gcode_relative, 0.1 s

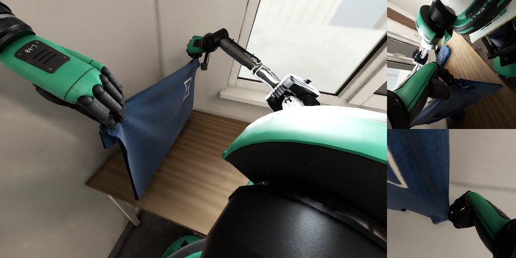R 598 -652 1169, 43 -71 -56, 90 42 16, 0, tips 13 46 122, 19 59 126, 4 51 123, -13 50 122, -28 52 109. L 355 -106 1169, 15 -30 -94, 90 44 0, 1, tips 17 -44 122, 21 -60 126, 4 -60 125, -12 -54 122, -27 -55 109. Base. Head -48 38. Camera 98 -64 1337, 47 -58 -66, -74 -67 7

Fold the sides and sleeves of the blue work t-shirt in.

T1 G91 G1 X-7.7 Y-3.6 Z-7.6 A0.5 B-0.6 C0.0 S0.0
T1 M100 (thumb) 0.0 1.4 -0.3
T2 G91 G1 X-7.9 Y-3.8 Z-7.9 A0.2 B0.1 C0.0 S0.0
